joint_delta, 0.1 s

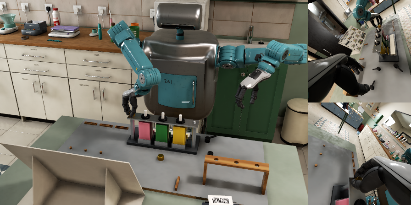R joints 136 -1 -139 74 138 -101 173, 490 -138 161, 1 -2 -100, -59 -81 1, 12, tips 22 35 123, 24 58 124, 7 66 126. L joints 148 76 -116 107 116 -70 -15, 466 329 254, 0 0 -100, -70 71 0, 43, tips 15 -18 124, 24 -76 125, 6 -76 125. Torso joints 243. Base. Camera 1622 247 834, -86 -21 -46, -24 97 0

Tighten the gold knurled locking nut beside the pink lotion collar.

R508492491504516507492503t500499500i500501500m499501500 L501501501500500498500499t500500500i500500500m500500500
